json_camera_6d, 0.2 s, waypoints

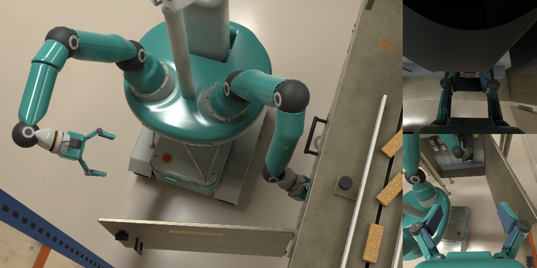R -257 62 1496, 88 27 40, -20 96 -21, 96. L 396 222 1722, 76 46 45, -34 88 -34, 37. Camera 2320, -6 -38 -92
{"right": {"position": [-0.257, 0.062, 1.496], "rotation": [0.438, -0.106, -0.893, -0.195, 0.958, -0.209], "gripper": 0.096}, "left": {"position": [0.396, 0.222, 1.722], "rotation": [0.551, -0.107, -0.828, -0.336, 0.879, -0.338], "gripper": 0.037}}

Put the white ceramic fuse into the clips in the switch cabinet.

{"right": {"position": [-0.257, 0.063, 1.496], "rotation": [0.438, -0.106, -0.893, -0.195, 0.958, -0.209], "gripper": 0.096}, "left": {"position": [0.396, 0.222, 1.722], "rotation": [0.555, -0.111, -0.824, -0.332, 0.879, -0.342], "gripper": 0.048}}
